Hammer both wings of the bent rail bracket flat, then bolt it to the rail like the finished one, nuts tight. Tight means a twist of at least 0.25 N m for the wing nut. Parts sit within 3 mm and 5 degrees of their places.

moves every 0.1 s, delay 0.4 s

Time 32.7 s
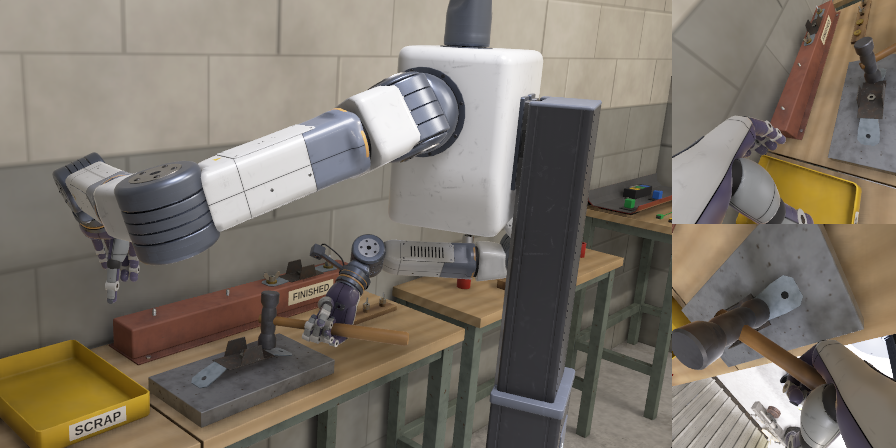C515 R490645560454504411491599509009t487513619i521534576m507538562r491536557l479541598e598609598 L414610533500600500499500400087t515504624i521402625m504402625r488401622l472401605e455554441

R499497501501500502500i501498495l501498498
Rl501499500
R500498500m500506500r500504498l500499502
hold
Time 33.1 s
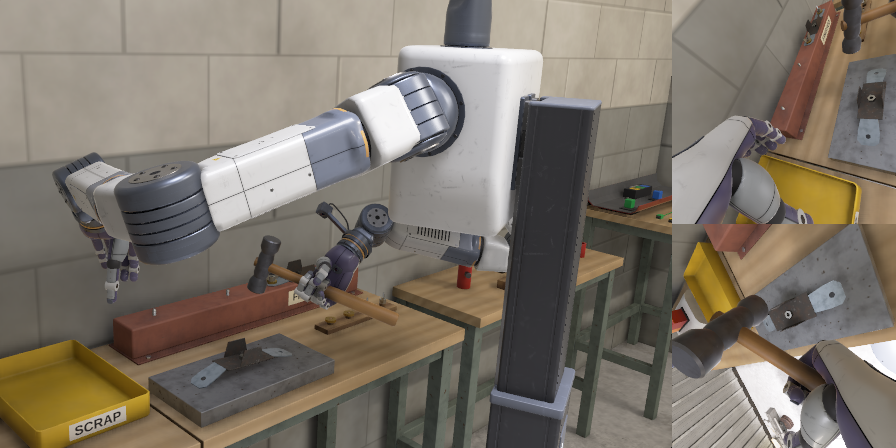C515 R486618561454497411463592516009t488513620i523535575m505538565r490536560l479541596e601608599 L414610533500600500499500400087t515504624i521402625m504402625r488401622l472401605e455554441

hold
R500499499502498500500
R499500498503497500500
hold
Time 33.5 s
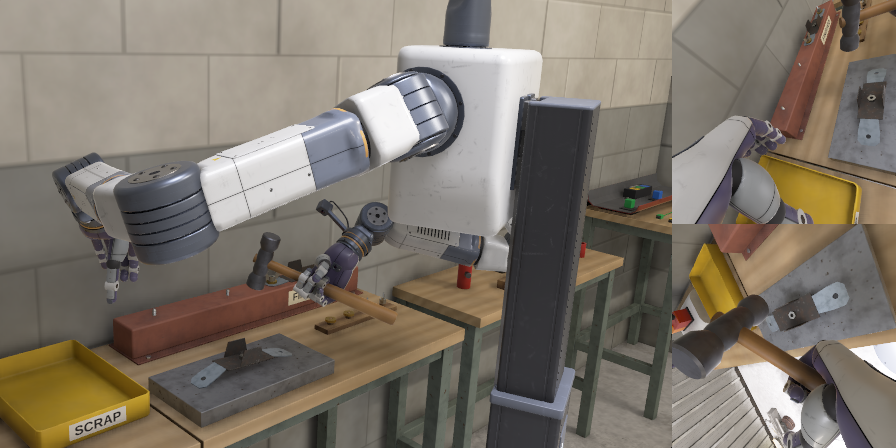C515 R486617561454496411463591516010t488513620i523536574m504539565r490537560l479541597e601608599 L413610533500600500499500400087t515504624i521402625m504402625r488401622l472401605e455554441

R501508499502499498500
R509552498499499483500
R519603496496500467500t498500499m501503498r499502498l500500498
R517584497496500473500m501504496r499504497l501500497
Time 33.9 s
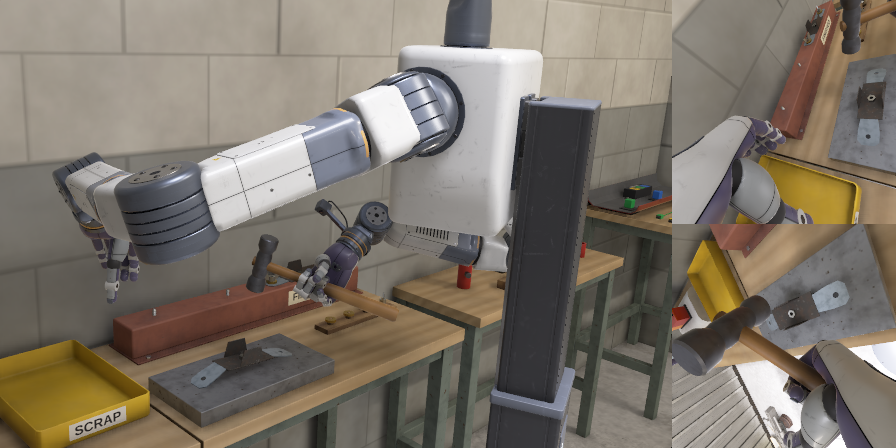C515 R486618561456497410463592516010t488513620i523536575m505539565r490536560l479541598e599609600 L414610533500600500499500400087t515504624i521402625m504402625r488401622l472401605e455554441

R499486501502500504500m502504496l501500497
R483405504508500530500i501499497m501505500r500505499l501498497
R483406503507500530500i502498494m500506501r500505500l501497499
R495459500504500514500m499507503r499506501l501498502
